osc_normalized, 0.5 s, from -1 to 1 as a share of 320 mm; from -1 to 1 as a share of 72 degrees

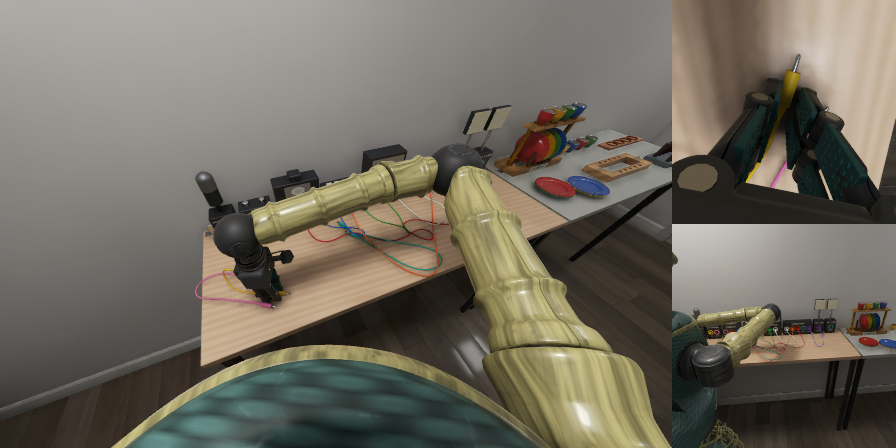R 405 202 860, 1 -7 -100, -99 -11 0, 16. Base. Head 5 46. Camera 131 7 1418, 70 6 -72, 8 -100 0

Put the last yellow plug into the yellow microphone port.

[-0.001, 0.003, -0.001, 0.000, 0.000, 0.000, 1.00, 0.000, 0.000, 0.000, 0.000, 0.000]
